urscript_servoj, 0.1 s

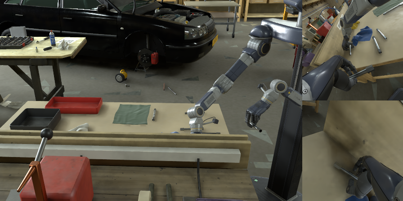R joints 5 52 -44 29 67 -50 -58, 632 -47 821, 0 0 -100, 53 85 0, 14, tips 17 26 107, 17 68 108, 6 43 74, -10 40 66, -21 39 59. L joints -32 -2 -13 124 -18 -89 26, 337 14 961, 0 -1 -100, -97 25 0, 10, tips 12 -32 124, 24 -56 125, 2 -58 124, -10 -43 56, -22 -41 51. Torso joints 673. Base. Camera 1506 891 1744, -48 -77 -43, -85 53 -1
servoj([0.0815, 0.8989, -0.7678, 0.5054, 1.1630, -0.8683, -1.0134]) # right
rq_move(217) # right
set_thumb([0.017, 0.026, 0.107]) # right
set_index([0.017, 0.068, 0.108]) # right
set_middle([0.006, 0.043, 0.074]) # right
set_ring([-0.010, 0.040, 0.066]) # right
set_little([-0.021, 0.039, 0.059]) # right
servoj([-0.5606, -0.0398, -0.2284, 2.1641, -0.3166, -1.5487, 0.4527]) # left
rq_move(228) # left
set_thumb([0.012, -0.032, 0.124]) # left
set_index([0.024, -0.056, 0.125]) # left
set_middle([0.002, -0.058, 0.124]) # left
set_ring([-0.010, -0.043, 0.056]) # left
set_little([-0.022, -0.041, 0.051]) # left
set_torso([0.673])
set_base([0.000, 0.000, 0.0000])

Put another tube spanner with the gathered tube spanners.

servoj([0.0780, 0.9000, -0.7643, 0.4952, 1.1671, -0.8647, -1.0219]) # right
rq_move(216) # right
set_thumb([0.018, 0.026, 0.107]) # right
set_ring([-0.010, 0.040, 0.065]) # right
servoj([-0.5607, -0.0392, -0.2285, 2.1646, -0.3167, -1.5498, 0.4525]) # left
rq_move(255) # left
set_thumb([0.021, -0.071, 0.105]) # left
set_index([0.019, -0.036, 0.114]) # left
set_middle([0.005, -0.041, 0.115]) # left
set_ring([-0.011, -0.042, 0.056]) # left
set_little([-0.021, -0.041, 0.051]) # left
